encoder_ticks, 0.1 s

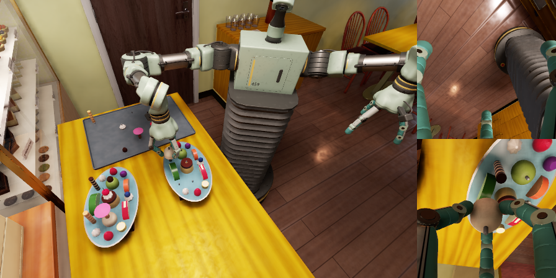R joints 95 64 -84 102 -121 113 71, 482 -356 175, 8 10 -99, -37 93 7, 39, tips 0 -28 147, 24 13 146, -23 14 147. L joints 130 59 -102 112 -109 129 -62, 392 311 311, 0 0 -100, 35 -94 0, 142, tips 0 82 147, 71 -41 147, -71 -41 147. Torso joints 334. Base. Camera 939 -186 766, -67 -4 -74, -11 99 4
3134,2772,1093,3213,673,3334,2857,39,0,-28,147,24,13,146,-23,14,147,3526,2714,891,3319,806,3521,1345,142,0,82,147,71,-41,147,-71,-41,147,334,0,0,2048

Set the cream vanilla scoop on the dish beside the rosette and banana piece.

3120,2678,1084,3187,675,3297,2937,24,0,-19,144,13,7,142,-12,7,142,3526,2715,891,3319,807,3521,1345,142,0,82,147,71,-41,147,-71,-41,147,334,0,0,2048
